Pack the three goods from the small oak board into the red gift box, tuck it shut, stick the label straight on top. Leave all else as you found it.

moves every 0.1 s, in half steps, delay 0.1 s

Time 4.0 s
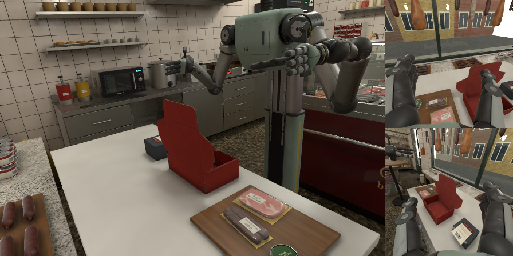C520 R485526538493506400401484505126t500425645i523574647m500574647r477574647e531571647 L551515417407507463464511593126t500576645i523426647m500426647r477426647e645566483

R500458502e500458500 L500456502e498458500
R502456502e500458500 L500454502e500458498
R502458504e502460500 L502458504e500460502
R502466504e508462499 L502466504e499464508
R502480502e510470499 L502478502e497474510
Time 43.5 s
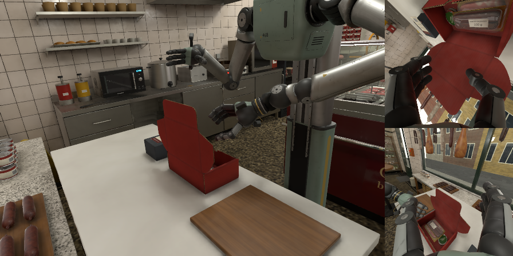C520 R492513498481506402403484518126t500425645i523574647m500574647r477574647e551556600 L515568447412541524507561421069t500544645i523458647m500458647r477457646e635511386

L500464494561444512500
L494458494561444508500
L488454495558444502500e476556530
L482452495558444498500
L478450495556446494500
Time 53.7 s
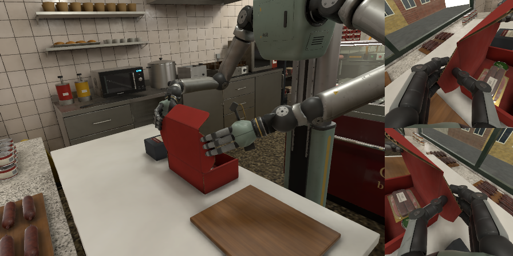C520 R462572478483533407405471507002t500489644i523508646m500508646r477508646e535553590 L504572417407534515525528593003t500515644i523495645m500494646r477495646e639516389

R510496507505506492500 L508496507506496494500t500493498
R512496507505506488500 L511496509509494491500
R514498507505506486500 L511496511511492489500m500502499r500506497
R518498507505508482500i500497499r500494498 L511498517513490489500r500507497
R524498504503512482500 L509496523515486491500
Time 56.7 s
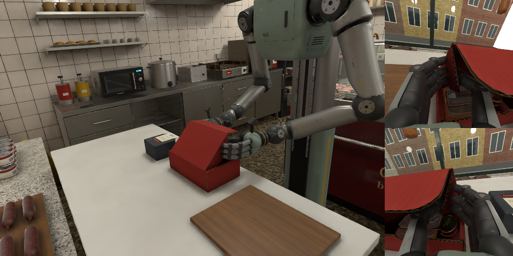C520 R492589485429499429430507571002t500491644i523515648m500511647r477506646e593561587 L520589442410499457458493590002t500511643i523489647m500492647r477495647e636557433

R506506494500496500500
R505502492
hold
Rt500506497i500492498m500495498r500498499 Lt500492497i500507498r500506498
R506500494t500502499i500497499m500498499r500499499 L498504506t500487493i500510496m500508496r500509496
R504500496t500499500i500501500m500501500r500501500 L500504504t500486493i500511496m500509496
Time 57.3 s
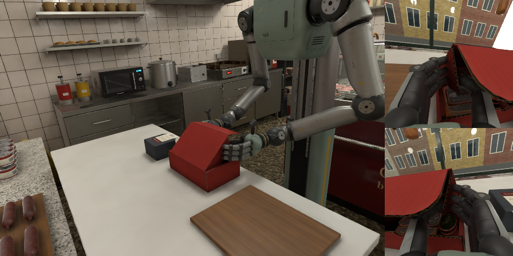C520 R492591485430498429429508570002t500491644i523514648m500510647r477506646e592561587 L520590442409498458458493591002t500511643i523489647m500492647r477495647e637557434

R504498498 L500504502
R504496502t500499500m500501500r500501500 L502502502r500510496
R506494508t500499500i500500499r500501500 L502502502t500486493i500508497m500508497
R513494515t500497500i500502500m500502500r500503500 L502502502
R528496528t500493500i500505499m500506499r500509500
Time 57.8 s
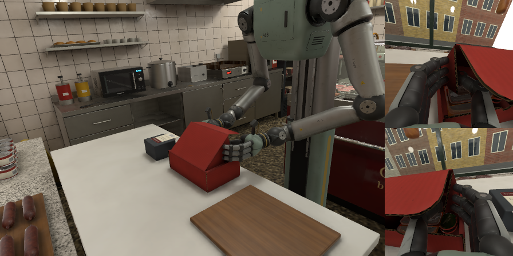C520 R492590486430499428428508569006t500490644i523517648m500513648r477508647e593560589 L520591442409499458458493591000t500511643i523492646m500493646r477495647e637557434

R539500544502498500500t500489500i500506499m500509498r500513499
R532496562504492494500t500487501i500508499m500510499r500515499
R513490579507484486500t500487500i500509499m500510500r500517498e492470597
R477484582511474477500t500487500i500510499m500510500r500513499 Li500505498r500511494
R443482574514466471500t500487500i500510500m500511500r500509501
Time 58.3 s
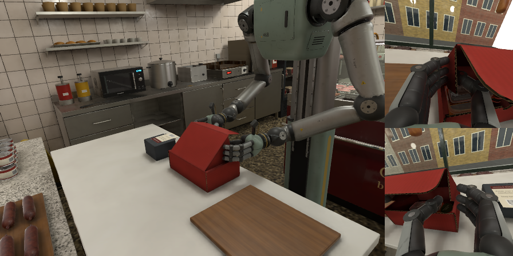C520 R499589499435505424425509565030t500477645i523525647m500524646r477526646e597555604 L521591441409499458459494591000t500511643i523493646m500493646r477494647e637556434

R421480555516460469500t500487500i500511500m500511500r500507501
R420482527516460469500t500487500i500511500m500511500r500508501
R420484495516464469500t500488500i500512500m500511500r500510500
R426488469516466469500t500488500i500512500m500512500r500511500e342488470
R431490452516468473500t500488500i500512500m500512500r500511500
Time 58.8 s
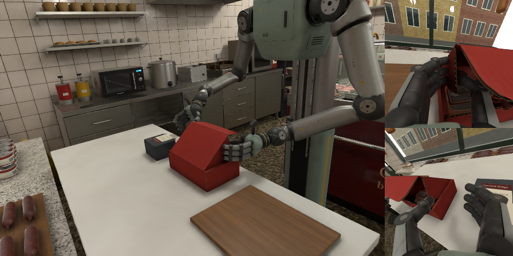C520 R482586509469530410412525539064t500459645i523542647m500540647r477540647e562548621 L520591442409499458458494591000t500511643i523492646m500493646r477495646e637556434

R436490444514470475500t500490500m500509500r500509500
R440492440512470475500i500504500 Lt500485492m500506498r500511495
R446494439513472477500m500503500
R452492437513472477500
R467494428513474477500
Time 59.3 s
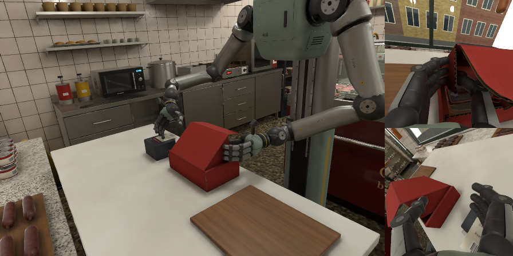C520 R464585493507545411412545516088t500446645i523553647m500552647r477552647e517539595 L520591442409499458459494591000t500510643i523492646m500493647r477494646e637556434

R492500412513474479500
R520508407511478483500
R543514411509484489500
R556522430506490494500
R553528447504494496500
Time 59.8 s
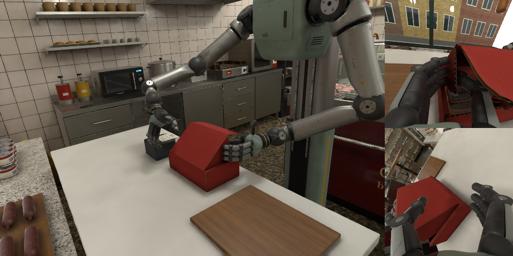C520 R466587472531549419418558504089t500446645i523553647m500553647r477553647e503527568 L520591442409499459459494591000t500510643i523493646m500493647r477494646e637556434

R546532465 Li500504499r500512495
R535532482502500498500
R522524495
R512510499500500500500
hold
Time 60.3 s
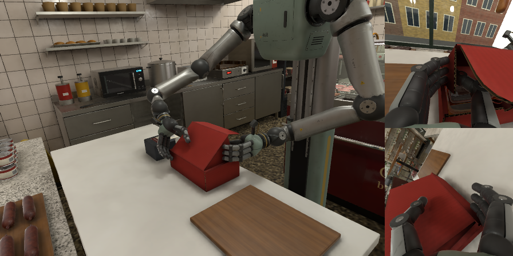C520 R476595463534550420420560503089t500446645i523553647m500553647r477553647e507531561 L520591442409499459459494591000t500510643i523493647m500493647r477494647e637556434

hold
L502500500t500488494i500503499m500505498r500510496
L504498498t500496499i500501500m500502500r500503499
R502498504 L506496498t500501500i500499500m500499500r500499500
R502498504500502500500 L508494498
L514496501i500498500m500499500
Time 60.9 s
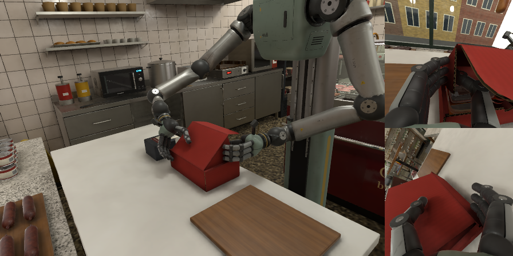C520 R476595463534550420420559503089t500446645i523553647m500553647r477553646e507531561 L521591442409499459459494591001t500511643i523493647m500492647r477492647e638556433

R504498504 L525496508t500501499i500498500m500499500r500500499
Rr500499500 L552496527t500502499i500496500m500497500r500498499e545496519
R502498504 L579492543t500508500i500491500m500491500r500492500e572494538
R504498504500502500500 L589488552500500502500t500514501i500488500m500487500r500487500e579490545
R504496504e499498508 L580482559i500490500m500489500r500488500e573488548
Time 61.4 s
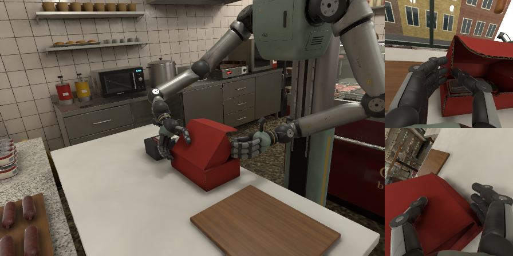C520 R476595464534550420420560503090t500446645i523553647m500553647r477553646e507532563 L534589448409500459459493591013t500517643i523486647m500487647r477487647e652554439

R502498504 L544466567498502504500t500507501e545496547
Rt500499500 L507450574494502506500t500502501e510506539
L485440579494502506500t500499501r500499500e488514537
R502500504500502500500 L475438576494504506500t500498501
L473434578494504506500t500498500
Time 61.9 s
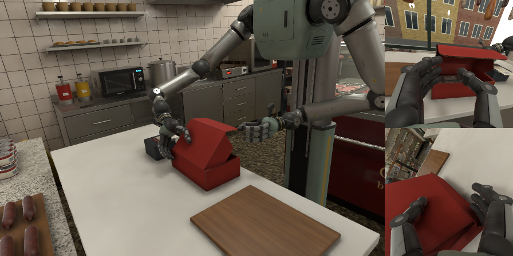C520 R476595464533550420420560504090t500445645i523553647m500553647r477553646e507531564 L540580464408496460460495592030t500526645i523478647m500478647r477478647e657555448

L475436578492504506500
L473438576492504506500
R502498504 L464438570494504506500
L445452556494504506500e446520535
L424470541494504506500e430522528
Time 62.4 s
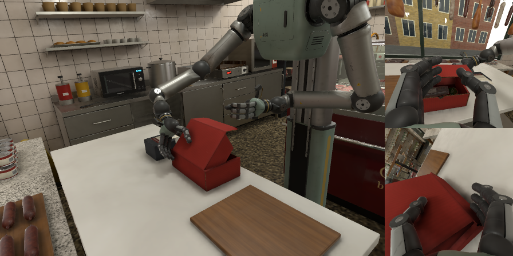C520 R476595465533550420420560505090t500445645i523553647m500553647r477553646e508532565 L530561486408488464464498593029t500524645i523478647m500478647r477478647e647560462

R502498502 L415496519496504504500
R502498504500502502500 L422522503496502502500
Rt500501499 L456550499
L488570499
R506498500 L502570498
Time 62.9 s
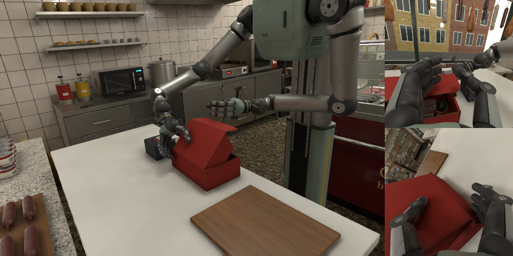C520 R476595465531550419420560506090t500445645i523553647m500553647r477553646e508534567 L512566490407484466465500594029t500524645i523478647m500478647r477478647e635563468

R506498500498498502500 L502560496e488500507
Rt500500501 L496552492
R504500500498498502500 L487544489
R504500500498498502500r500501500 L483534485
R504500500498498504500 L483526485r500499501
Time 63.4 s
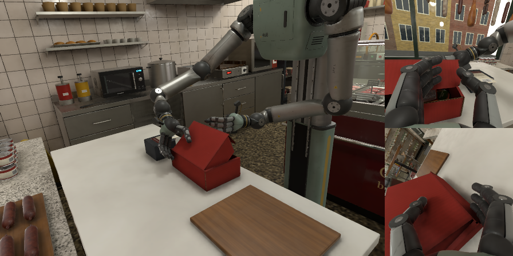C520 R477595466532550419419558504090t500445645i523553647m500553647r477553646e508533567 L511580489407484466465500594029t500524645i523478647m500478647r477478646e632563471

R506500500498498504500 L485518487r500498501
R508502501498496504500 L489510489
R508502503498496506500r500498501 L493506490r500497501
R508504503498496506500 L496506494
R508506503498496506500r500497501 L500508498r500496501
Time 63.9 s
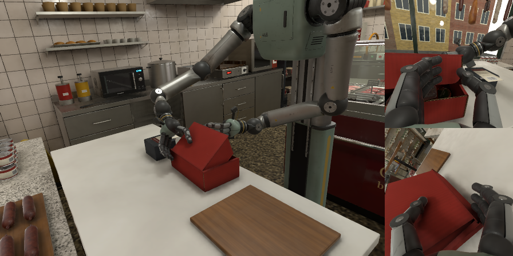C520 R477595466532549419416555501090t500446645i523553647m500553647r477555646e508534567 L507585486407484466465500594029t500524645i523478647m500478647r477480646e629563471

R508506505498496506500t500499500 L502510500r500495501
R510508505499496508500 L504512500
R510508507497494510500r500498500 L504512502r500494502
R513512509497492512500r500498500 L508508503
R513514511495490516500t500499499 L510504505r500494502
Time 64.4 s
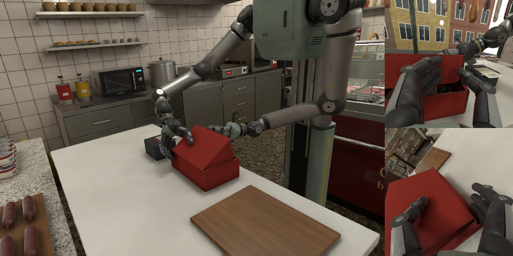C520 R478596466531549419413550496090t500446645i523553647m500553647r477553647e509535569 L508589487407485466465500594029t500524645i523478647m500478647r477479646e628563473

R513516511495488518500 L512500505
R515516513493486520500 L514498507
R515518513493486522500r500501500 L519492513
R513522515493486522500 L525486516
R513522515494484524500t500499500 L529476518e518500493
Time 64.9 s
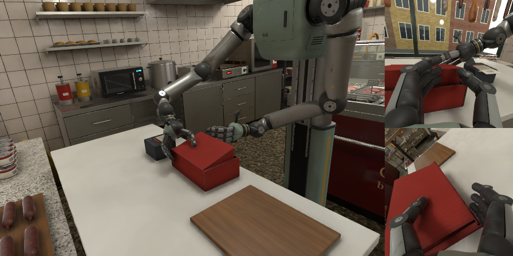C520 R480599468531549419407534484090t500446644i523553647m500553647r477552647e510536572 L512589490407485466465500594029t500524645i523478647m500478647r477477647e632563475

R509516511493486522500 L531472520r500501500e517500491
R506510506495492514500 L521480513r500503499
hold
Rt500501501
L502498500r500501500
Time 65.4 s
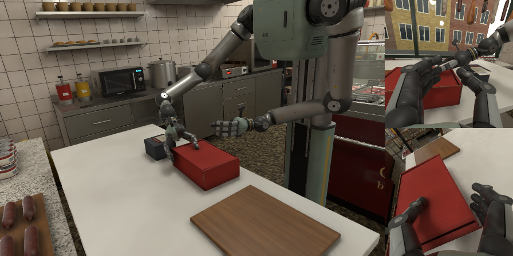C520 R481602470532549419405522476091t500445644i523553647m500553647r477553647e510536573 L517585493407485466465500594029t500524645i523478647m500478647r477476647e634563474

R502498502t500503501i500499500m500499500r500499500 L506498498500502500500t500499500i500502500m500502500r500502500
R502476502t500507500i500495500m500495500r500496500 L523494481494508496500t500495500i500505500m500506500r500505500
R500448502500500506500t500510500i500492500m500492500r500492500 L541490457485516491500t500492500i500508500m500509500r500508500
R501422512503502514500t500511500i500490500m500490500r500490500 L560484438479524487500t500489500i500510500m500506500r500511500
R508418530505504524500i500489500m500489500r500489500 L570482427475528486500t500495500i500505500m500506500r500506500
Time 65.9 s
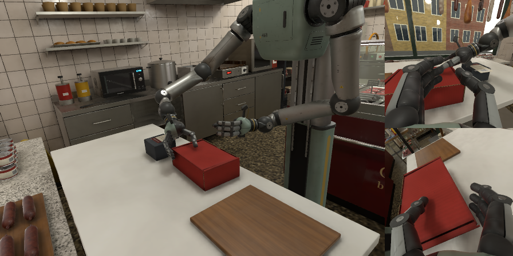C520 R481597470531550419405521476081t500450645i523549647m500549647r477549647e510536576 L520584489405486472471506595020t500521645i523482647m500483647r477481647e640562464

R513440555508506538500t500506500i500489500m500489500r500499500 L569482420473532484500t500495500i500505500m500505500r500506500
R521470575511506547500t500505500i500488500m500488500r500504500e537498618 L559484422471534484500t500498499i500501499m500502499r500502499e537420329
R525484583511508551500t500506500i500488500m500488500e544490620 L536486428469534484500t500492497i500505498m500504498r500505498e514410343
R525486585509508554500t500508500i500488500m500488500 L512490429467536482500t500498500i500501500m500501500r500501500
R523490579509508552500t500510500i500495500m500495500 L490494438469536482500t500497499i500501500m500502500r500502500
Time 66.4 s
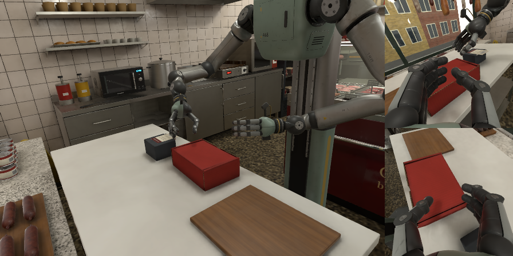C520 R484584486506564423402488483055t500459645i523532647m500532647r477545647e519536605 L535580469400499503503534594005t500513644i523490646m500490646r477490646e652545419

R521492579511508551500t500511500i500495500m500495500 L476494441469536480500t500493497i500503499m500504499r500504499
R519498577511508553500t500505500i500499500m500499500 L464496444467536480500t500502501i500499500m500499500r500499500
R515504573511508553500t500504499i500495499m500495499r500495500 L457498449467536480500t500499500i500501500m500501500r500501500
R508514570511508553500t500502500i500498500m500498500r500499500 L451498449469536480500t500504502i500498501m500498501r500498501
R502520566509508554500t500505500r500496500 L449498451469536480500t500501500i500499500m500501500r500500501
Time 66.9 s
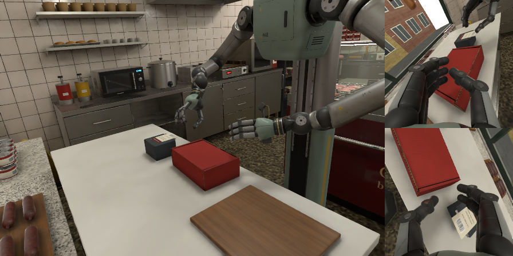C520 R488583508464564432421441486035t500470645i523523646m500523646r477544647e538528633 L527580454410524535543557570001t500510643i523491646m500491646r477492646e643518392

R498526564509508554500t500505500r500494500 L451498453469536478500t500502502i500499501m500499501r500498501
R494532563511510553500r500491500 L449496451467536478500t500501501m500499500r500499500
R488538561511510553500r500490500 L449496453467538478500
R483540555511510551500r500489500 L451498457469536480500
R485534543509508542500r500488500 L460498462475530482500
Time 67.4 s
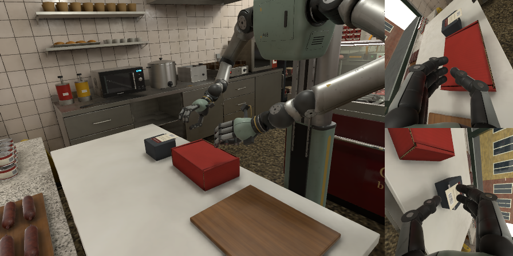C520 R486590524435548441452414484030t500475645i523523647m500523647r477536647e553531637 L514580442429550550569563536004t500512645i523490647m500490646r477490647e632512386

R490526531506506530500t500504499i500498499m500498499r500499499 L468498472479524485500
R497514516503504518500t500509498i500495499m500495499r500499499 L483498487487514491500
Rt500499500i500501500m500501500r500495500
Ri500502500
Rt500496501
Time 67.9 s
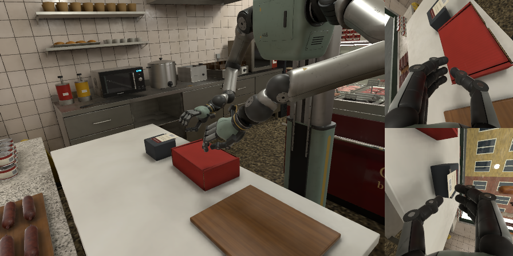C520 R483595531422534447472406481025t500479644i523521646m500521646r477526647e560537634 L507580436444564552580559514004t500512645i523490647m500490646r477490647e619510385

Rm500501500r500498500
hold
R500500500
R500500500
hold
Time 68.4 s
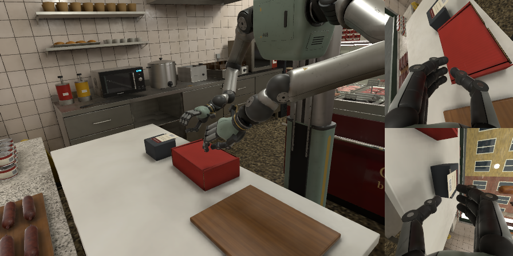C520 R483595531422534447472406481029t500476645i523523646m500523646r477523647e560537634 L507580436444564552580559514004t500512645i523490647m500490646r477490647e619510385

hold
R485508489t500502500i500499500m500499500r500498500
R466520476t500505500i500496500m500495500r500495500 L502498500
R454524469r500495500
R452522467t500505500i500496500m500495500r500495500
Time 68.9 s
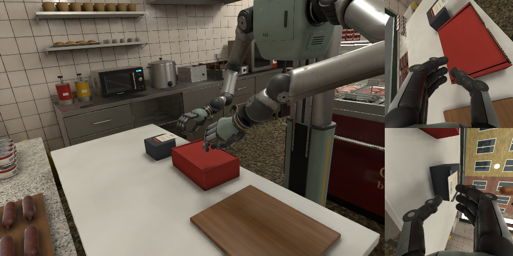C520 R477599527422534447472406481023t500479645i523520646m500520646r477519647e558542628 L507580436444564552580559514004t500512645i523490647m500490646r477490647e619510385

R460512472t500505500i500496500m500495500r500495500
R471504480t500505500i500496500m500495500r500495500
R485500491t500505500i500496500m500495500r500495500
Rt500505500i500496500m500495500r500495500
Rt500505500i500496500m500495500r500495500
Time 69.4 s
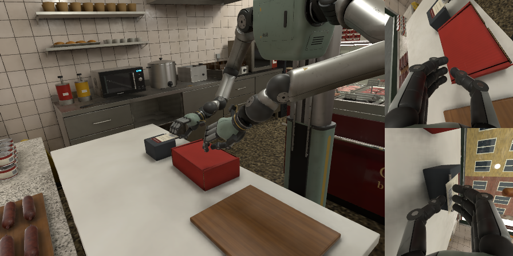C520 R470601522422534447472406481010t500485645i523515646m500513647r477513647e555545623 L507580436444564552580559514004t500512645i523490647m500490646r477490647e619510385

Rt500505500i500496500m500495500r500494500
Rt500505500i500496500m500495500r500494500
R500498500t500505500i500496500m500495500r500495500
Rt500502500i500496500m500496500r500499499
Rt500500499i500496500m500500499
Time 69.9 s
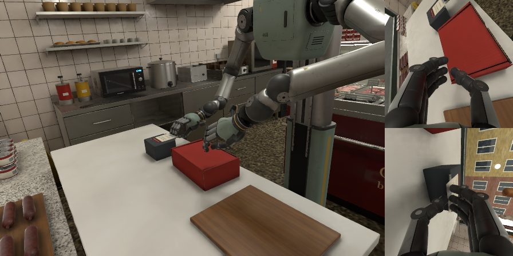C520 R470601522422534447472406481000t500490645i523509646m500507647r477507647e555545623 L507580436444564552580559514004t500512645i523490647m500490646r477490647e619510385

Rt500500499i500495500
Rt500504499i500500499m500497499r500498500
R502496502t500507498i500500499m500496499r500496499e492496502
R502472502
R502448502
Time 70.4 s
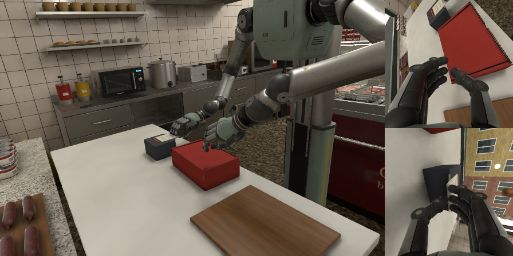C520 R470599522422534447472406481000t500491645i523508646m500507647r477506647e554544624 L507580436444564552580559514004t500512645i523490647m500490646r477490647e619510385

R502436502m500496499
R504430502t500503499
R502428500
R502428500m500495498
R507430492
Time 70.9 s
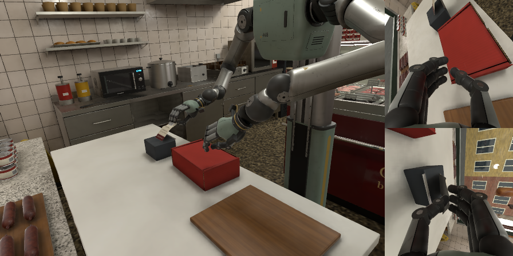C520 R470582522423534447472406481000t500492645i523507646m500507647r477504646e552539629 L508580436444564552580559514004t500512645i523490647m500490646r477490647e619510385

R515436477500502500500
R533458450e504532466
R549486425500502500500
R555500414500502500500
R556506410500502498500
